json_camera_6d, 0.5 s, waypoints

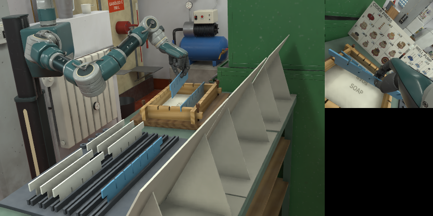R 71 -136 1519, 12 94 33, 95 -1 -30, 0, tips 15 38 124, 24 53 125, 7 53 125, -10 42 56, -22 42 51. Base. Camera 551, -7 -94 -34
{"arm": {"position": [0.071, -0.136, 1.519], "rotation": [0.277, -0.351, 0.894, 0.954, -0.011, -0.300], "gripper": 0.000, "thumb": [0.015, 0.038, 0.124], "index": [0.024, 0.053, 0.125], "middle": [0.007, 0.053, 0.125], "ring": [-0.010, 0.042, 0.056], "little": [-0.022, 0.042, 0.051]}, "base": [0.000, 0.000, 0.000]}

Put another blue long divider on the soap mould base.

{"arm": {"position": [0.078, -0.127, 1.539], "rotation": [0.271, -0.352, 0.896, 0.955, -0.020, -0.297], "gripper": 0.000, "thumb": [0.017, 0.051, 0.119], "index": [0.022, 0.047, 0.123], "middle": [0.006, 0.048, 0.122], "ring": [-0.010, 0.043, 0.056], "little": [-0.021, 0.042, 0.051]}, "base": [0.000, 0.000, 0.000]}
